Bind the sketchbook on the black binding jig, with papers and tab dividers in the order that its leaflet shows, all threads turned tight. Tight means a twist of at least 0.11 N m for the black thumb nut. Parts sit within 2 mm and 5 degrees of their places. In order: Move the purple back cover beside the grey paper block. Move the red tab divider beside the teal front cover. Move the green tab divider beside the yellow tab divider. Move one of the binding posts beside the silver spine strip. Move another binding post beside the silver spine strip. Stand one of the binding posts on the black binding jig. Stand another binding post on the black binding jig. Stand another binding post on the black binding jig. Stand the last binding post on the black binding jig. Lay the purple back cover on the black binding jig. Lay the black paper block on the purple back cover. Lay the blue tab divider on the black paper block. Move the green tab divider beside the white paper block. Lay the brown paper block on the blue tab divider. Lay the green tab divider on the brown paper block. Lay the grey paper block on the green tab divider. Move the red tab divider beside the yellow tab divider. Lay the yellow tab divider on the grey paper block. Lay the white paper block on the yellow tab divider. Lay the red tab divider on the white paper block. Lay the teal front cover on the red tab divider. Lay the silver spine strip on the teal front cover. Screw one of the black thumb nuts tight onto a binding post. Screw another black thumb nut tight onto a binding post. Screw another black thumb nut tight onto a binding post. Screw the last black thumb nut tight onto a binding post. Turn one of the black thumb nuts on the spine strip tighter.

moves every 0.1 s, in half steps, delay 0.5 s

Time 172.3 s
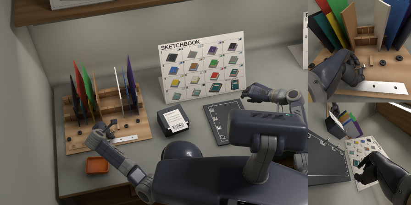C550 R595829523469583547415454525009t515530624i515564626m506544574r490540566l479539560e632807420 L435852496540588525554500416005t518467607i518439608m506457574r490460566l478461560e483824409

L500500498
Lt499501500
hold
L502502498
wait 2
Lt499498500i500502500
Lt500496500i500505500
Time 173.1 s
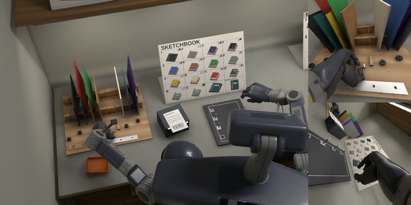C550 R595829523469583547415454525009t515530624i515564626m506544574r490540566l479539560e632807420 L435852496540588525554500416005t518467606i518439608m506457574r490460566l478461560e483824409

hold
Lt500497500i501505500
Lt500498500i501505500
L502502498i501505500
Lt500502500i500501500
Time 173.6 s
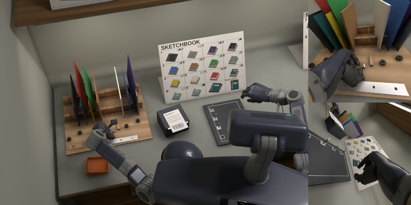C550 R595829523469583547415454525009t515530624i515564626m506544574r490540566l479539560e632807420 L435852496540588526554500416003t517466606i518441608m506457574r490460566l478461560e483824409

Lt500499499i500502498m500500498r500500498l501500498
Li500502498m500500497r500500497l501500497
Lt500497499i500503499m500500497
Lm500500497r500500497l501500497
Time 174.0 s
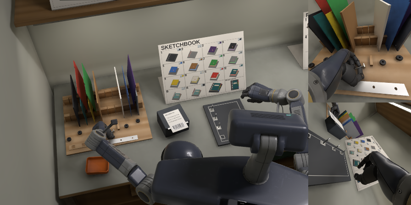C550 R595829523469583547415454525009t515530624i515564626m506544574r490540566l479539560e632807420 L435852496540588526554500416000t518463606i519447608m506457574r490460566l478461560e483824409

Lm500500497r500500497
Lt500497499m500500497l500500498
Lm500500497r500500497l500500498
Lm500500497
hold
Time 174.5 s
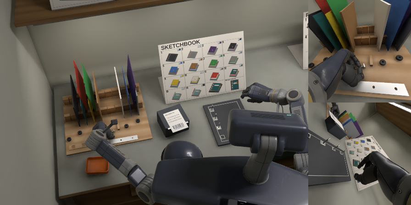C550 R595829523469583547415454525009t515530624i515564626m506544574r490540566l479539560e632807420 L436853496540588526554500416000t518463605i519448607m507456571r490460563l479461557e484824409

Li501503499m500500497r500499498l500499499
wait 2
L502498498t500497499i500503499m500499500r499498499l500499499
L502494498
L502490498
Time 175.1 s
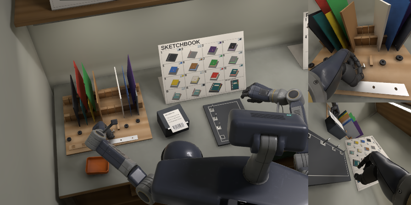C550 R595829523469583547415454525009t515530624i515564626m506544574r490540566l479539560e632807420 L436852496540588526554500416000t518463605i519448607m507456566r490460559l479461554e484824409

L502488498t500498499i500501499m500500501r500500501
L500488498m500500502l501500501
L500488498r500501502l501501502
Lt500498500i500502499m500500502
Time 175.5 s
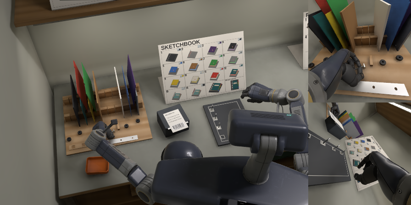C550 R595829523469583547415454525009t515530624i515564626m506544574r490540566l479539560e632807420 L436852496540588525554500416000t518463606i519448608m507456565r490458558l478459552e483824409

hold
hold
L500482498
L500466498
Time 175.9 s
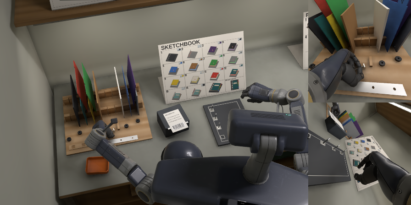C550 R595829523469583547415454525009t515530624i515564626m506544574r490540566l479539560e632807420 L436850496540588525554500416000t518463605i519448608m507456566r490458559l479459553e483824409

L503456496
L507448497500502502500
L516446499501504504500
L532448501501506508500
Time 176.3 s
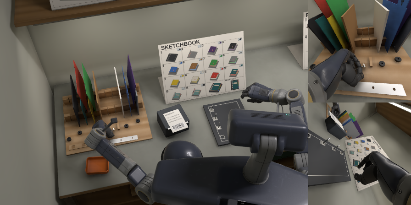C550 R595829523469583547415454525009t515530624i515564626m506544574r490540566l479539560e632807420 L436849496540588526554500416000t518462606i519447608m507456567r490459560l479460554e483824410

L552460502502512512500
L568472503503516517500
L577480502505516519500
L577480502505516519500
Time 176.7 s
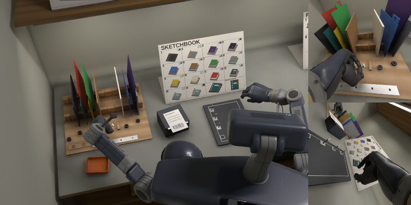C550 R595829523469583547415454525009t515530624i515564626m506544574r490540566l479539560e632807420 L437838496538589525553502415000t518462606i519447608m507456567r490459560l479460554e482823411

L577482502505518519500
L577482502505516519500t501497498i501504498
L577482502505516519500t500498499i500503499m500500499r500499499
L577482502505518519500m499500500r500499500
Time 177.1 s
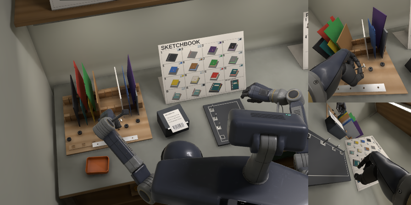C550 R595829523469583547415454525009t515530624i515564626m506544574r490540566l479539560e632807420 L450832497530592524544510410000t518462606i519447608m507456567r490459560l479460554e487826409

L577484502505518519500
L577484502505516519500r500500501
L577482502505516519500m500500501
L577482502505516519500
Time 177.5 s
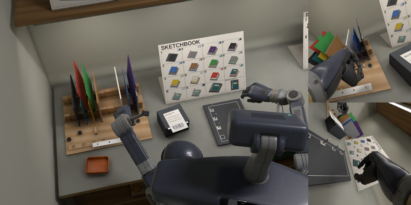C550 R595829523469583547415454525009t515530624i515564626m506544574r490540566l479539560e632807420 L466828498518595525530519406000t518462606i519448608m507456567r490459560l479460554e494829405

L577484500505516521500
L577486500503518521500
L577488500505518521500
L577490500505518521500
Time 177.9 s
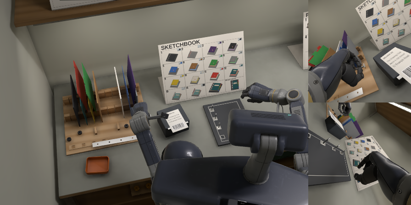C550 R595829523469583547415454525009t515530624i515564626m506544574r490540566l479539560e632807420 L483825499507596527514525404000t518462606i519448608m506456567r490458560l479460554e500830402

L577494498505520521500e501500496
L578496496506520523500e499500496
L576498496506520525500
L578500496506520525500
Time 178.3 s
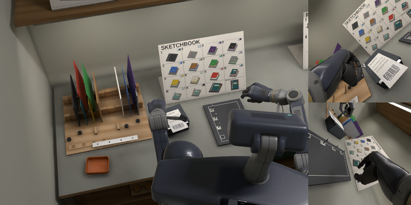C550 R595829523469583547415454525009t515530624i515564626m506544574r490540566l479539560e632807420 L499822499495595530497530405000t518462606i519448608m506456568r490458560l479460554e502831401

L578504494506522525500
L578508494506522525500
L576510494508522526500
L576510492508522528500
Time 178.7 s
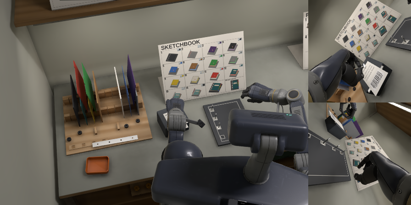C550 R595829523469583547415454525009t515530624i515564626m506544574r490540566l479539560e632807420 L516821499483592535478531408000t518462606i519448608m506456568r490458560l479460554e503831400

L576512492506524527500
L576512494506524527500
L576512492506522527500
L574512492508522528500
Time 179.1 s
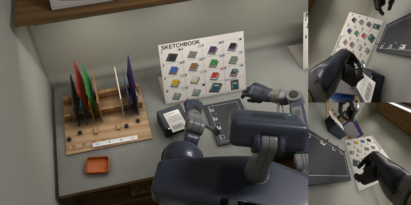C550 R595829523469583547415454525009t515530624i515564626m506544574r490540566l479539560e632807420 L533822499472586543457529415000t518462606i519448608m506456568r490458560l479460554e504831400

L574512492508524526500
L574512492506524525500
L574514493506522527500e505484558
L570516493506522527500e507482558
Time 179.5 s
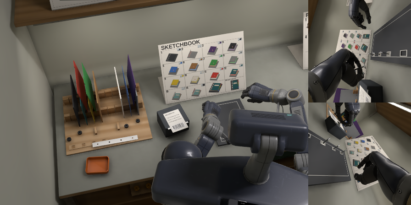C550 R595829523469583547415454525009t515530624i515564626m506544574r490540566l479539560e632807420 L549825498463576553437521425000t518462606i519448608m506456568r490458560l479460554e504830405

L560522493505520521500
L548530493503516517500
L529534495502510511500
L515538496501504504500
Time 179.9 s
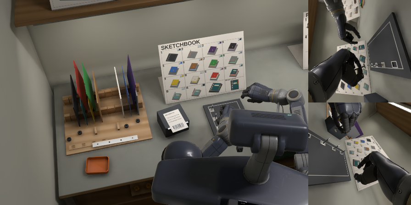C550 R596829523469583547415454525009t515530624i515564626m506544574r490540566l479539560e632807420 L566827497458565564422510438000t518462606i519448608m506456568r490458560l479460554e505828415

L505540497
L500538498500502500500
L498534498
L498528498
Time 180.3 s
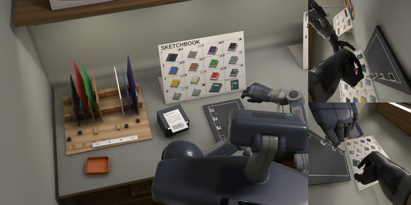C550 R596829523469583547415454525009t515530624i515564626m506544574r490540566l479539560e632807420 L576833496457557570415500448000t518462606i519448608m506456568r490458560l479460554e507826420

L498516500
hold
L500500498
hold
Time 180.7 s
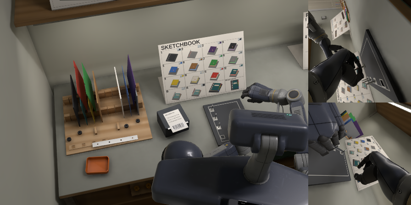C550 R596829523469583547415454525009t515530624i515564626m506544574r490540566l479539560e632807420 L577842496458556571414500449000t518462606i519448608m506456568r490458560l479460554e506827417

hold
L498498498
hold
hold
hold
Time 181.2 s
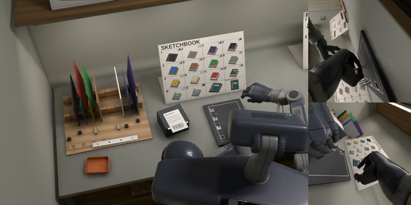C550 R596829523469583547415454525009t515530624i515564626m506544574r490540566l479539560e632807420 L577844496458556571414500449000t518462606i519448608m506456568r490458560l479460554e506828416

hold
hold
L498500500
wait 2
L498498498
hold
L499502496
L501508496
L501508496
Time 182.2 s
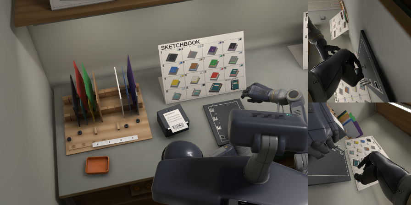C550 R596829523469583547415454525009t515530624i515564626m506544574r490540566l479539560e632807420 L577844496458556571414500449000t518462606i519448608m506456568r490458560l479460554e506828416

L503504494
L503502494
L501500496
hold
hold
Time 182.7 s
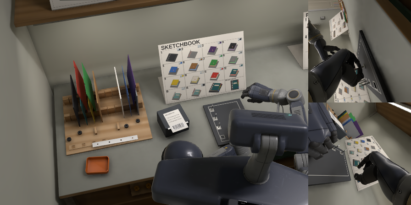C550 R596829523469583547415454525009t515530624i515564626m506544574r490540566l479539560e632807420 L577846496458556571414500449000t518462606i519448608m506456568r490458560l479460554e506828415

Lt501499499
Lt500499500i500501500
Lt500501500i500499500
Lt500502500i500497500
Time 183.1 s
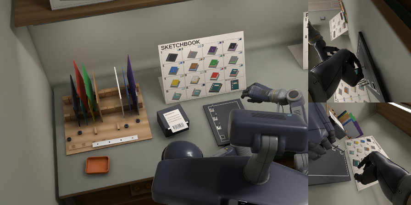C550 R596829523469583547415454525009t515530624i515564626m506544574r490540566l479539560e632807420 L577846495458556571414500449000t517462606i519448608m506456568r490458560l479460554e506828415

Lt500504501i500496500
Lt500508502i499490500m500500502r500500502l500500502
Lt499511500i498487499m500501503l500501502
Lt500507499m500501504l500501503
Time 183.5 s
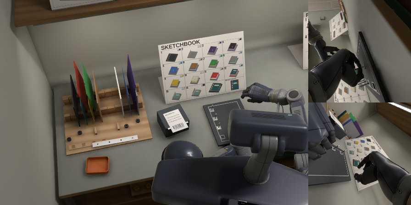C550 R596829523469583547415454525009t515530624i515564626m506544574r490540566l479539560e632807420 L577846495458556571414500449000t517463606i519448609m506456568r490458560l479460554e506828415

Lm500500504r500500502l500501503
Lm500500503r500500502l500500502
Lm500500502r500500502l500500502
hold
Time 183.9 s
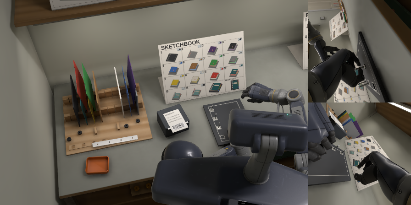C550 R596829523469583547415454525009t515530624i515564626m506544574r490540566l479539560e632807420 L577846495458556571414500449009t517471607i518438608m506456569r490458562l479460556e506828415

Lr500501501
Lr500501501
hold
L501498496r500501501
L503490492
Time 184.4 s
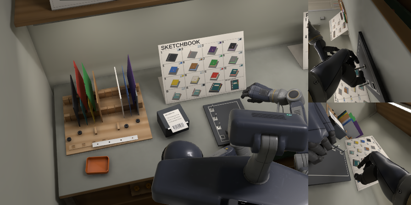C550 R596829523469583547415454525009t515530624i515564626m506544574r490540566l479539560e632807420 L577846495458556571414500449014t517474606i517432607m506457574r490459565l478461559e506828415

L504478488
L506470487
L509464483
L509458481494500497500
L509454483487498494500
L504460488481498489500
L499470494476500484500
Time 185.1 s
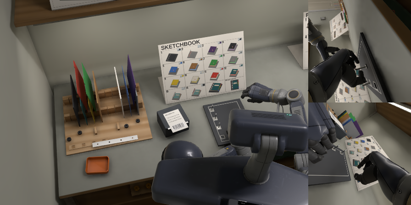C550 R596829523469583547415454525009t515530624i515564626m506544574r490540566l479539560e632807420 L578843494458556571414500449014t517474606i517432608m506457574r490460566l478461559e507828416

L496476497472500483500
L496480499472500483500
L498484500478500486500
L498488500485500492500
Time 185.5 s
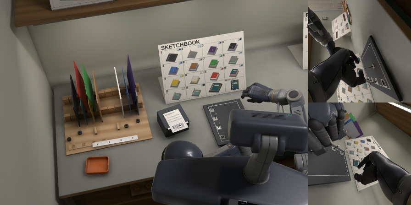C550 R596829523469583547415454525009t515530624i515564626m506544574r490540566l479539560e632807420 L580834490459562567414499448014t517474606i517432607m506457574r490460566l478461559e509826421

L498494498
hold
hold
hold
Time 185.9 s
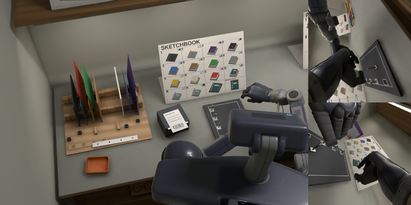C550 R596829523469583547415454525009t515530624i515564626m506544574r490540566l479539560e632807420 L580830489468579553414500449014t517474606i517432607m506457574r490460566l478461559e510824426

Lt500501501i500499502
Lt500506509i498492511
Lt500519517i497478517
Lt500529516i498470513
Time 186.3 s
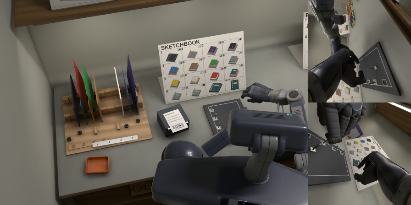C550 R596829523469583547415454525009t515530624i515564626m506544574r490540566l479539560e632807420 L580829489470582549414499449014t517474606i517432608m506457574r490460566l478461559e510824426

Lt500530508i500476505
Lt499521501
Lt498510499i501493499
hold
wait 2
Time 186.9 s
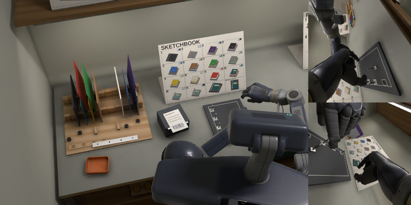C550 R596829523469583547415454525009t515530624i515564626m506544574r490540566l479539560e632807420 L580829489470582549414499449051t517497624i514405625m506457574r490460566l478461559e510824426

L498502500t500488501i500508502
L498504502500498498500t500484501i500511501
L497506504t500485501i500512501
L495508503500498500500t499488500i500512500
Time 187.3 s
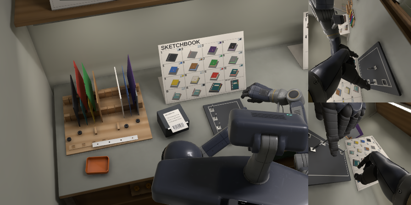C550 R596829523469583547415454525009t515530624i515564626m506544574r490540566l479539560e632807420 L580829489470582549414499449071t516512623i515394624m506457574r490460566l478461559e510824426

L495510503t499487500i499513500
L495510503500498500500t500487500i500513500
L495510503500498500500t500488500i500512500
L497508504500498500500t500491500i500512500
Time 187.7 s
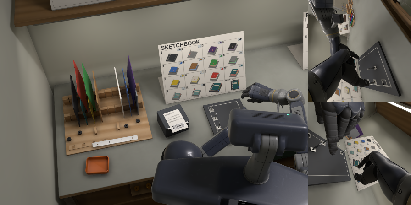C550 R596829523469583547415454525009t515530624i515564626m506544574r490540566l479539560e632807420 L580830490470582549415500448051t516497624i515406625m506457574r490460566l478461559e510824426

L498506502500498500500t500492500i500512500
L498506502t500492500i500512500
Lt500491500i500505500
Lt500496500i500505500
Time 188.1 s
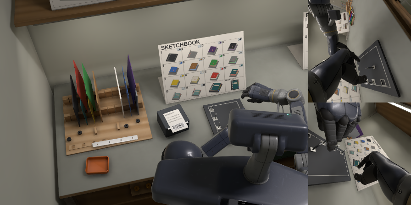C550 R596829523469583547415454525009t515530624i515564626m506544574r490540566l479539560e632807420 L579833491469582548415500447029t515483625i515421625m506457574r490460566l478461559e509824425

Lt500500499i500502500
Lt501497499i501507499m500500499r500500499l501500499
L498500498t500501500i500501500m500500501r500499500l501500500
L498510498t500496500i500504499m500499500r500500499
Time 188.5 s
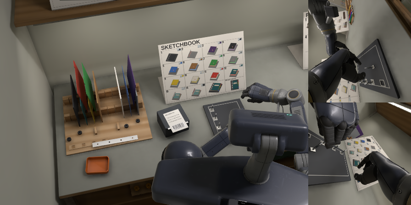C550 R596829523469583547415454525009t515530624i515564626m506544574r490540566l479539560e632807420 L579834492469582548416499446012t515473625i515434626m506457574r490460566l478461559e509825424

L498518500t501492498i501507498m500500497r500500497l500500498
L498524500t500499500i500499500m500500501r500500501l500500501e493502493
L498526500m500500501r500500501l500500501e493502493
L498526498
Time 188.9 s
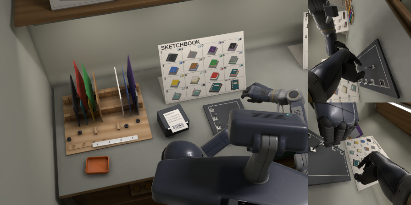C550 R596829523469583547415454525009t515530624i515564626m506544574r490540566l479539560e632807420 L578834492469582548416499446007t515470624i516439625m506457573r490460565l479461559e509825424

L498520498
L500510498
hold
hold
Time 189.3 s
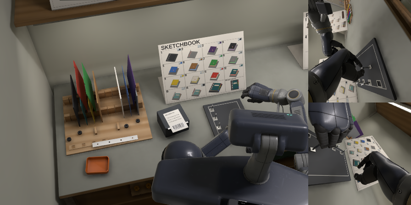C550 R596829523469583547415454524009t515530624i515564626m506544574r490540566l479539560e632807420 L578840492469582548416499446005t515468624i516440625m506457574r490460566l479461559e508825422

hold
Lt500499500i500501500
L498498500t500494499i500505499m500500499r500500499l500500499
Lt500499500i499500500m500501500r500500501l501500500
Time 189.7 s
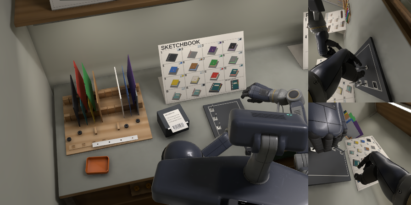C550 R596829523469583547415454525009t515530624i515564626m506544574r490540566l479539560e632807420 L578843492469582548416499446007t515469624i516438625m506456574r490460566l479461560e508826420

Lt500495499i500504499m500500499r500500499l500500499
Lt500500501i500500501m500500501r500500501l500500501
Lt500499500i500502500m500499500r500500499l500499500
Lt500495498i501506498m500500498r500499498l500499498
Lt500500501i500499500m500500501r500500501l501500500
Lt500501501i500498501m500500501r500500501l500501501
Lt500501500i500499500m500500501l500501501
Lt500501500i500499501
hold
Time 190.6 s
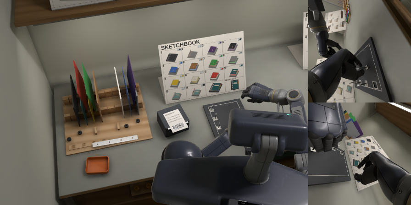C550 R596829523469583547415454525009t515530624i515564626m506544574r490540566l479539560e632807420 L578843492469582548416499446001t515465624i516442625m506456574r490460566l479461559e508826420

hold
Lt500498500i500503499
Lt501493498i501507497m500500498r500500499l500499499
Lt500498499i500503499m499500500r499500500l501500500
Lt500496499i500505499m500500499r500500499l500500499
